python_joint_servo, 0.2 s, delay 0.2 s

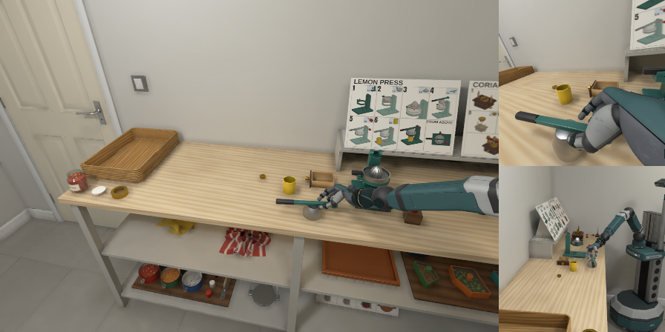R joints -23 36 87 -2 63, 731 327 58, 29 71 -64, 92 -38 0, 19, tips 16 23 124, 15 70 125, 6 44 73. Torso joints 468. Base. Camera 25 779 725, 82 -21 -53, -27 -96 -3
arm.servo_j([-0.404, 0.626, 1.527, -0.042, 1.106])
arm.gripper.move(0.019)
arm.move_thumb(0.016, 0.023, 0.124)
arm.move_index(0.015, 0.070, 0.125)
arm.move_middle(0.006, 0.044, 0.073)
torso.move(0.468)
base.move(0.000, 0.000, 0.000)

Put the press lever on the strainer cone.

arm.servo_j([-0.404, 0.595, 1.507, -0.005, 1.052])
arm.move_thumb(0.015, 0.024, 0.124)
arm.move_index(0.015, 0.071, 0.125)
arm.move_middle(0.006, 0.044, 0.075)
